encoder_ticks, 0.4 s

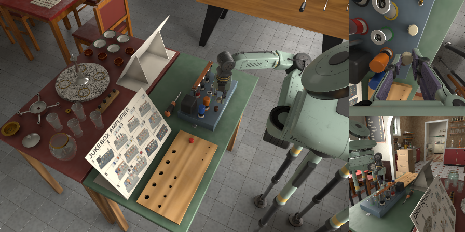R joints 91 102 -69 127 112 -98 -66, 547 -148 111, 0 1 -100, -96 -27 0, 23. Torso joints 620. Base. Camera 303 780 1189, 29 -53 -79, -89 -46 -2
3084,3211,1257,3489,3327,931,1295,23,620,0,0,2048

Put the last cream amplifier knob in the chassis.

3167,3166,1206,3397,3241,918,1057,12,621,0,0,2048
